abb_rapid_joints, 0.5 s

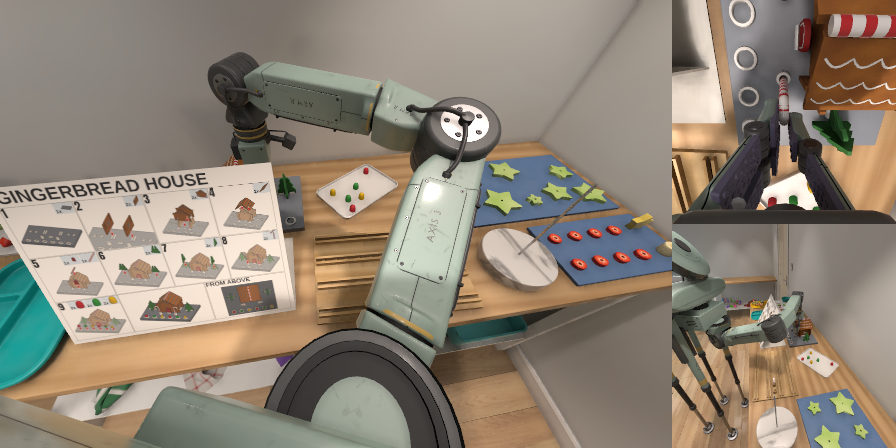R joints 19 110 -82 101 -70 92 152, 629 282 951, 1 2 -100, 93 37 2, 7. Torso joints 618. Base. Head 13 50. Camera 231 17 1343, 63 14 -77, 22 -98 0
MoveAbsJ [18.9,109.7,-82.2,101.0,-69.8,92.3,152.2], vmax, fine, tool0;
g_MoveTo 7.4;
Set_torso [617.9];
Set_base [0.0,0.0,0.0];
Set_head [12.6,50.0];

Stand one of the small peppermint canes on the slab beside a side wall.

MoveAbsJ [18.9,108.9,-83.3,101.8,-70.7,91.2,152.6], vmax, fine, tool0;
g_MoveTo 7.7;
Set_base [-0.1,-0.3,0.0];
